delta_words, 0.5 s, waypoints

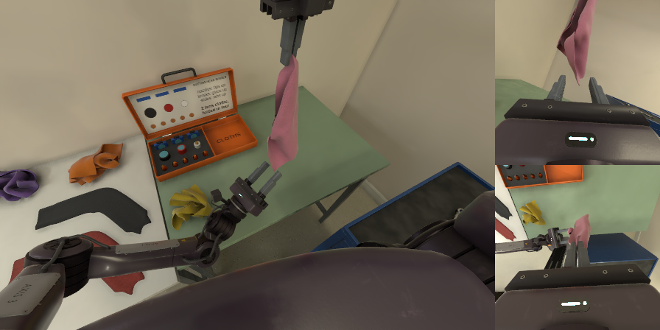R 79 179 385, 0 100 0, 90 0 44, 3. L 66 447 297, 68 -41 61, 53 -29 -79, 46. Base. Head -16 54. Camera 640, 0 81 58, 100 0 0

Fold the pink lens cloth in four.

R right 0 tipaway 0 close 3 L right 18 up 10 away 17 tipaway 0 B500500500 E500500
